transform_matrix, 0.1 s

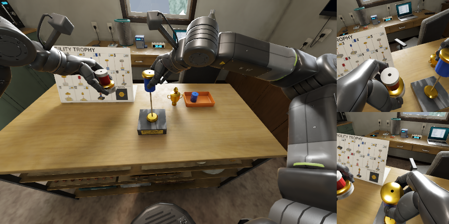R 524 -92 250, 14 54 -83, 97 -24 1, 33, tips 15 22 124, 22 70 126, 4 71 126, -12 63 122, -28 65 110. L 550 58 237, -8 -45 -89, -98 18 0, 50, tips 15 -15 124, 21 -79 125, 4 -81 125, -12 -74 122, -27 -77 110. Base. Camera 156 -28 470, 65 -26 -71, -32 -95 5
right matrix: 0.195 0.970 0.143 0.524 0.807 -0.242 0.539 -0.092 0.557 0.010 -0.830 0.250; gripper: 0.033; thumb: 0.015 0.022 0.124; index: 0.022 0.070 0.126; middle: 0.004 0.071 0.126; ring: -0.012 0.063 0.122; little: -0.028 0.065 0.110
left matrix: -0.158 -0.984 -0.080 0.550 -0.876 0.177 -0.448 0.058 0.455 0.000 -0.891 0.237; gripper: 0.050; thumb: 0.015 -0.015 0.124; index: 0.021 -0.079 0.125; middle: 0.004 -0.081 0.125; ring: -0.012 -0.074 0.122; little: -0.027 -0.077 0.110
base: 0.000 0.000 0.000

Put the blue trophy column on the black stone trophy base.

right matrix: 0.195 0.970 0.143 0.523 0.822 -0.242 0.516 -0.092 0.535 0.017 -0.845 0.243; gripper: 0.018; thumb: 0.017 0.042 0.119; index: 0.021 0.057 0.122; middle: 0.005 0.062 0.123
left matrix: -0.158 -0.984 -0.080 0.550 -0.876 0.177 -0.448 0.058 0.455 -0.001 -0.891 0.237; gripper: 0.035; thumb: 0.017 -0.036 0.120; index: 0.020 -0.066 0.124; middle: 0.004 -0.074 0.124; ring: -0.012 -0.075 0.122
